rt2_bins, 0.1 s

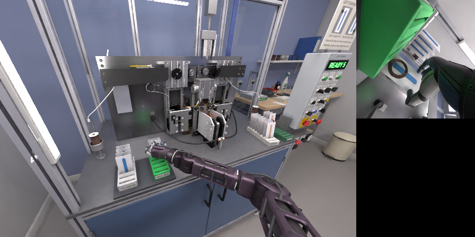R 643 -98 116, 100 2 3, -2 100 -1, 31, tips 13 10 94, 13 69 95, 5 37 53, -8 36 48, -18 35 43. Base. Head -20 26. Camera 138 -34 497, 85 -31 -44, -34 -94 0

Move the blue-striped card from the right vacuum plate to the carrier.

0 128 128 128 128 128 128 203 128 128 128 128 128 128 128 128 128 128 128 128 128 128 128 128 128 128 128 128
